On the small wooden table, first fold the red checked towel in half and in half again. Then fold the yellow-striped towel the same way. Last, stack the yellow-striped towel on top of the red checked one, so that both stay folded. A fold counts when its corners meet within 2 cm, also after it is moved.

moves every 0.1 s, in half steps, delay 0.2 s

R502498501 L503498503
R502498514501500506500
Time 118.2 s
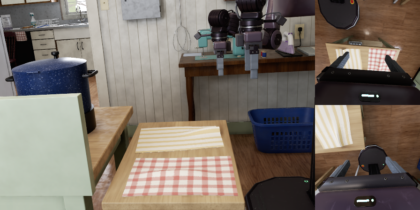C517 R561577595500600500511500599110e629553647 L570560505500600500489500401110e625448479

R499498533500500513500
R498500557502500520500
R494500577503500525500
R494500587503500531500
R493500592504500534500
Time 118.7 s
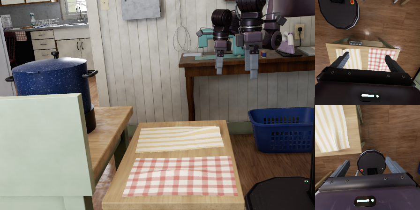C517 R560577604489599501511500599110e631554655 L570560506500600500489500401110e625448479

R492500593504500534500
R491500595504500534500
R493500589504500534500
R493498579503500528500
R494498565502500522500
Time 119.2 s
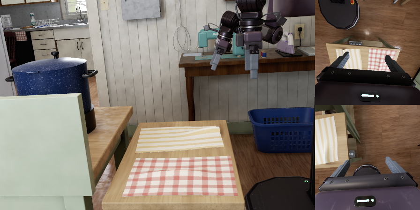C517 R558577629459591504511500599110e643551684 L570560506500600500489500401110e625448479

R497498549502500517500
R499500530501500511500
hold
R502498504
hold
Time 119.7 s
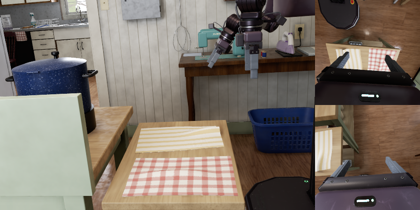C517 R556577642444583506511500599110e647538706 L570560506500600500489500401110e625448479

hold
L502498501
R502500501 L499502507502504501500
L495506516504512501500
L489510527507518503500
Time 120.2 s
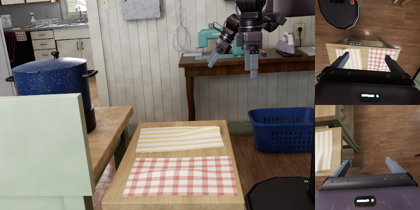C517 R556577642444583506511500599110e647537707 L570560506500600500488500401110e625448479

L482516535511524506500
L478520547514532508500e481526492
L476522555515536510500e476534491
L473524563518540512500e479544488
L469526570522544515500e480554487
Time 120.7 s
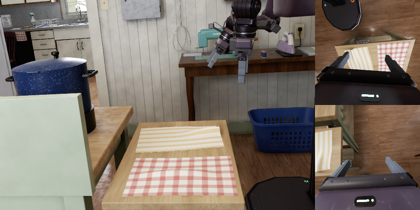C517 R556577642444583506511500599110e647537707 L565565515497599510466509406110e621453477

L470526573522546520500e487560487
L467524576524546524500e488564490
L466520575523546529500e496568489
L467520571522544533500e502574491
L463516565521540537500e511578496
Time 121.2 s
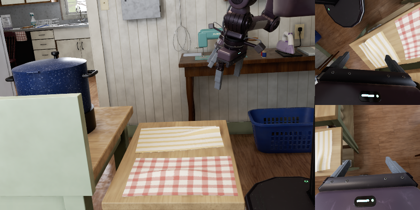C517 R556577642444583506511500599110e647537707 L555572534489593534428516432110e617468474

L463514552519536541500e521576496
L462512538515530545500e531574499
L462514518510524549500e540574504
L466516498502518548500e549566506
L468516479497512549500e555562511
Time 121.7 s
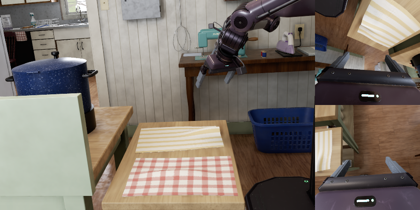C517 R556577642444583506511500599110e647537707 L545577548472578555408493462110e621488473

L473520460491508547500e563558514
L481524441483504543500e566550517
L489526424476498540500e567536518
L500528410471496536500e569530522
L511530403468496531500e568524524
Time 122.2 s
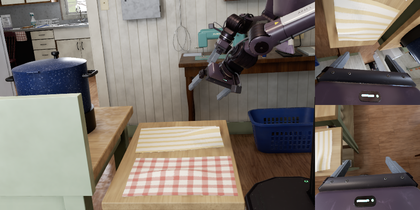C517 R556577642444583506511500599110e647537707 L537583538446565553416452473110e636504476

L520530398466494524500e564516523
L528528397464492520500e559508522
L537524399463492514500e557504522
L541520407467494509500e549500522
L541516417469496506500e542496518
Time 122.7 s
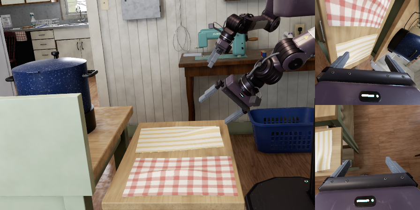C517 R556577642444583506511500599110e647537707 L541592510428563529432427489110e655509482

L536512429473496504500e535498518
L532508444479496504500e527498514
L524504460485496503500e518498509
L518502478490498500500e511498506
hold
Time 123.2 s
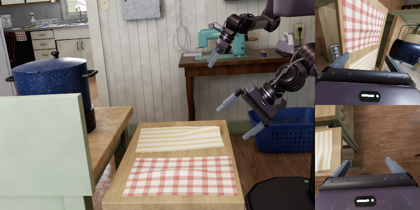C517 R556577642444583506511500599110e647537707 L551596490424564511436423505110e666508486

hold
hold
L502498501
hold
L502498501
hold
L502496504
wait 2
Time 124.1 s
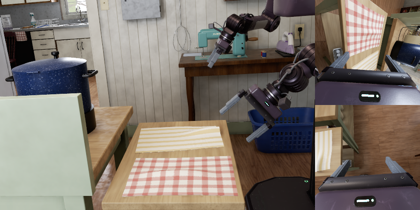C517 R556577642444583506511500599110e647537707 L552596488424565508436424507110e668508487

hold
R502502501 L503500500
R502510501e495510503 L503508500e500510500
R503522503e496524502 L502522501e500524500
R502534504e499536502 L500534503e500536500
R503546500e499538502 L500544503e497544500
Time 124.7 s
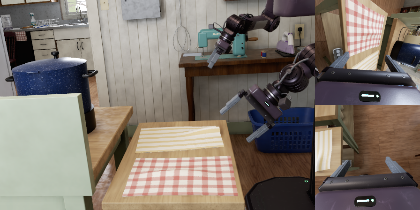C517 R556578642444583506511500599110e646538707 L552597488424565508436424507110e668509487

R503550500e497538503 L503546503e497546500
R504544501e499540502 L503540500e500542500
R503540503e500542500 L504540501e500542500
R502540501e501544498 L503540503e500542500
R502540501e501542498 L502540501e500542500
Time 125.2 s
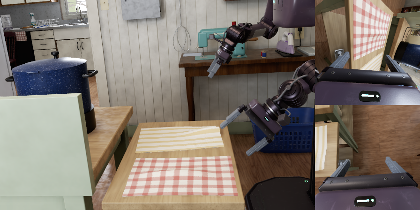C517 R556590642444583506511500599110e645547708 L552608488424565508436424507110e667520487

R502538501e500540500 L502538501e498540499
R502536501e500540500 L502536501e500538500
R502538501e501540498 L502536501e500540500
R503538503e501540498 L502536501e500538500
R503538503e500540500 L502538501e498538499
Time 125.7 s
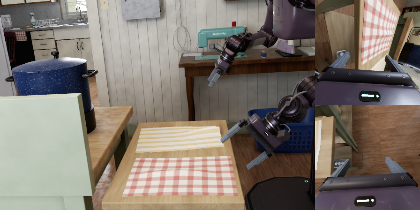C517 R556601642444583506511500599110e645559708 L552620488424565508436424507110e667532487

R502536501e501542498 L502534501e500538500
R502528501e505546494 L502526501e503534500
R502516501e506534492 L502514501e504522498
Re504514495
hold
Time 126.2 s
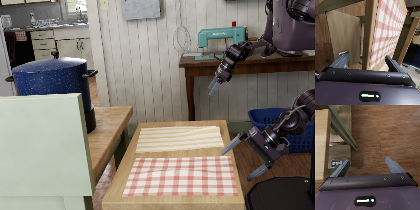C517 R556611642444583506511500599110e646570708 L552630488424565508436424507110e668542487

hold
R502500501
hold
L502502501
L504506501
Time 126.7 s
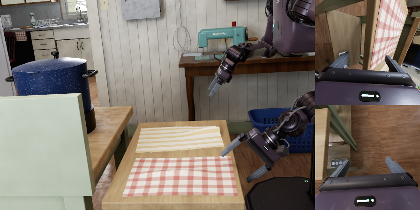C517 R556611642444583506511500599110e646572707 L552630488424565508436424507110e668543487

L504508501e504516511
L503508500e507518513
L503508500499500502500e504516511
L504510501e502514510
L504510501e501512508
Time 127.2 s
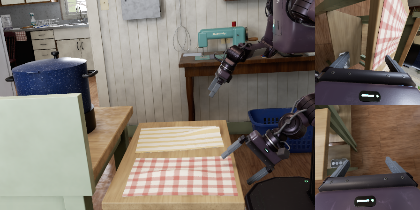C517 R556611642444583506511500599110e646572707 L553632488424565508436424507110e668545489

L503510500
L502510501
L502510501500498500500
L502510501
L502510501
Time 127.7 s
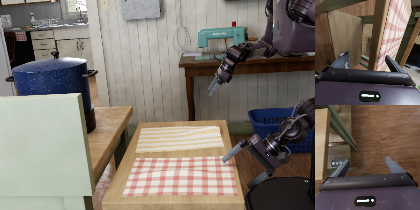C517 R556611642444583506511500599110e646571707 L553636487424564508436423507110e668548491

L502508501
L503508500
L503510500
L502498501500500500500
hold
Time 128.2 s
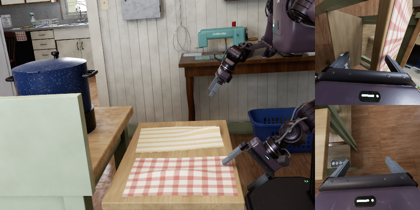C517 R557611642444583506511500599110e646571707 L553638487423563508437423507110e668550491

L500498500500500497500
hold
hold
hold
L504502501
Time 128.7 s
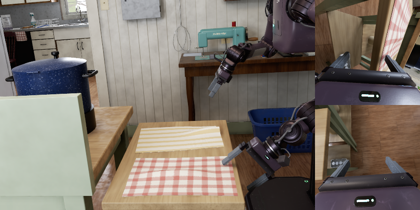C517 R556612642444583506511500599110e646571707 L553638487423564508436423507110e668550491

L507506501500500497500
L521506499
L535504498500502497500
L541504497
L535504498500500497480e523496513
L518498499e517506517
L502490501500500497460e508508512
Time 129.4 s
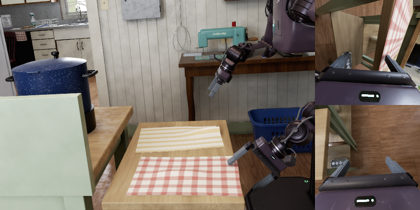C517 R556612642444583506511500599110e646571707 L558638487424564508436423507110e671547492

L489484504e502508507
L485480503500500500460e499510507
L488480503e499510507
L488480503e499510507
L488480503500500500460e499510507
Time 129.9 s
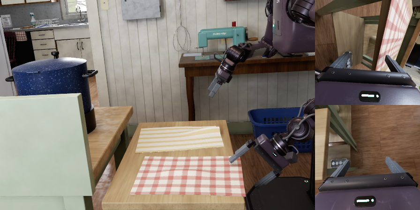C517 R556612642444583506511500599110e646572707 L558635487425565508435424507110e673549495

L486480502500500500460e498510506
L488480503500500500460e499512507
L490478502499500502460e501512508
L492480504500500500463e501510508
L492482501500500500500e498510509
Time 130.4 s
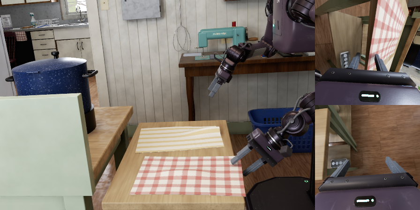C517 R556612642444583506511500599110e646571707 L554630487425565508435424507037e673552497

L494486501e500512510
L490490502e498514509
L497496500e501508506
L499492502
hold
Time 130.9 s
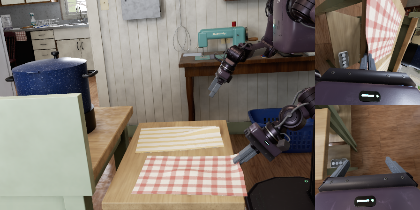C517 R557612642444583506511500599110e646571707 L553626487425565508435424507002e674555500

hold
L502498501
hold
hold
L499498502498500493500
L497496503497500485500
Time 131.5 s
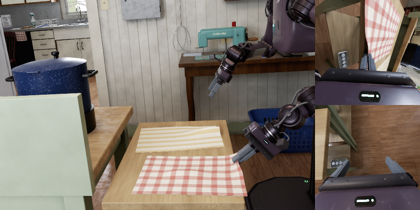C517 R556611642444583506511500599110e646572707 L552625488424565508435424507002e674555500

L493492502496502476500
L493492502495502471500
L492492504495502468500
L492492504493500464500
L493492502493500464500
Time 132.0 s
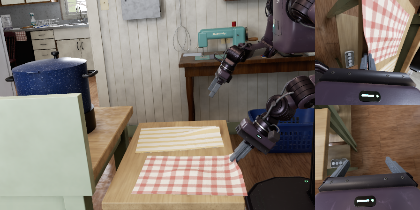C517 R556612642444583506511500599110e646572707 L550624488439579506422438510002e667552493

L493492502493502464500
L493490505493502464500
L493490505493502464500
L493492505495500468500
L493492505495500471500
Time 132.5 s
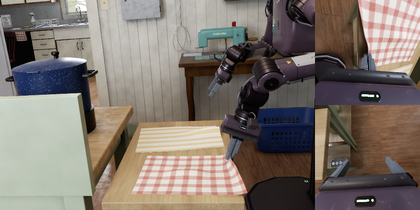C517 R556611642444583506511500599110e646571707 L548623489468595501406468514002e645545479

L497492500496500473500
L498492496495500478500
L498494499497500482500e450516511
L496494505498500483500e452522515
L494494511498502483500e448510514
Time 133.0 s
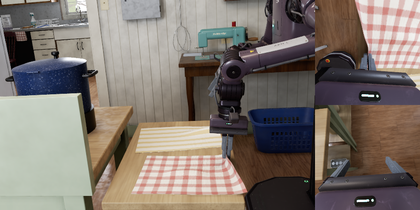C517 R556612642444583506511500599110e646571708 L546621488493600496401493515002e621533474

L490494512498504486500e447492512
L492492507497502488500e453480508
L496492502499500489500e455474508
L498496506500500487500e456476511
L496494502499500489500e452470512
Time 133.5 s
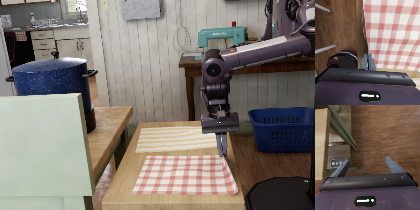C517 R556612642444583506511500599110e646571708 L544620490507600495402508516002e609533477

L493494502497500488500e452468515
L491494505497500485500e443464523
L489490501497500485500e435464530
L487488497497500485500e440470534
L484488497496500486500e442476538
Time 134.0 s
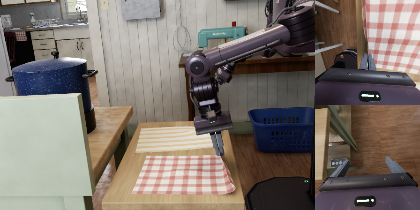C517 R556612642444583506511500599110e646571708 L542619490519598494403520515002e596524481

L452480502495500496500e437470547
L416470509498500509500e436470551
L394468510502500520500e450476547
L390472507504500527500e463488537
L388476508505500529500e466494537
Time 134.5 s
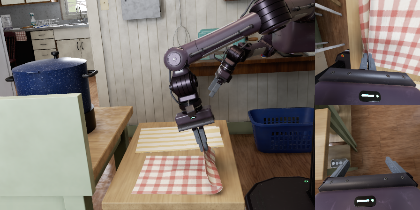C517 R556611642444583506511500599110e646571708 L527614491522597492404523514002e580516492

L389484516503500528500e461506546
L393500527503500525500
L400516538502500522500
L421536534502500520500
L448554520502500514500
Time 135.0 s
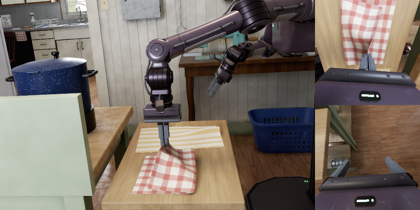C517 R556611642444583506511500599110e646571708 L496611495498600496401498515002e569516504

L473558504
L488546498
L496524499
hold
L506498502499500502500
